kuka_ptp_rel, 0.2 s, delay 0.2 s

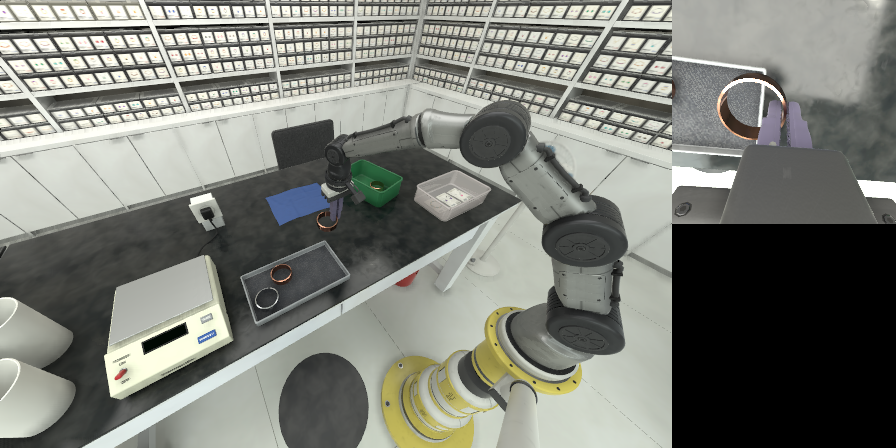R joints -23 31 17 68 -7 56 24, 524 195 940, 16 -4 -99, 4 -100 5, 6. Camera 71 458 1411, 62 -36 -69, -51 -86 0

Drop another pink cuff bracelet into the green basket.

PTP_REL {A1 4.28, A2 1.22, A3 -0.08, A4 -1.52, A5 -1.02, A6 -3.18, A7 -4.88}
GRIP(0.0)
